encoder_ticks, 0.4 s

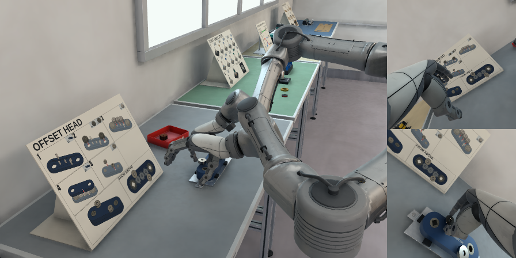R joints 91 39 -106 106 43 -62 108, 683 -33 53, 2 0 -100, 100 0 2, 16, tips 15 28 134, 16 74 135, 7 47 80, -11 43 71. L joints 51 68 -46 126 -157 69 -108, 644 229 159, 49 -1 -87, -87 2 -49, 84, tips 10 -1 134, 25 -101 135, 7 -101 136, -11 -102 131. Torso joints 711. Base. Camera 349 1083 654, 29 -88 -39, -95 -31 1
3078,2489,838,3258,2534,1343,3281,16,15,28,134,16,74,135,7,47,80,-11,43,71,2631,2826,1528,3477,267,2837,817,84,10,-1,134,25,-101,135,7,-101,136,-11,-102,131,711,0,0,2048

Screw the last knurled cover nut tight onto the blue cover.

3078,2489,838,3257,2535,1343,3280,11,15,31,134,16,71,135,6,47,79,-11,43,71,2631,2826,1528,3477,267,2837,817,84,11,-1,134,25,-101,135,7,-101,136,-11,-101,131,711,0,0,2048
